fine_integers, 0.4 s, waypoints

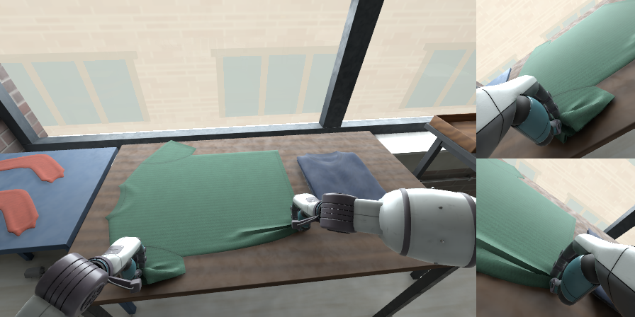R 604 -251 818, 1 0 -100, 100 0 1, 1, tips 23 52 148, 30 72 152, 6 74 152. L 495 254 818, 1 0 -100, -100 0 -1, 0, tips 23 -52 148, 30 -71 152, 6 -75 152. Base. Head -5 40. Camera 188 -8 1475, 76 -7 -64, -9 -100 0
60391,-25137,81798,22128,22189,53,121,2318,5169,14835,2980,7245,15181,606,7416,15162,49537,25386,81849,-22228,22125,-66,9,2291,-5250,14843,2959,-7144,15180,590,-7454,15198,0,0,0,-883,6988

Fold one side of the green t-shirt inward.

60850,-25164,81485,22155,22191,20,0,2412,6546,14433,2900,6023,14882,604,6848,15136,50112,25460,81557,-22242,22131,-35,0,2406,-6566,14441,2911,-6010,14895,590,-6821,15096,-5,19,4,-885,6989
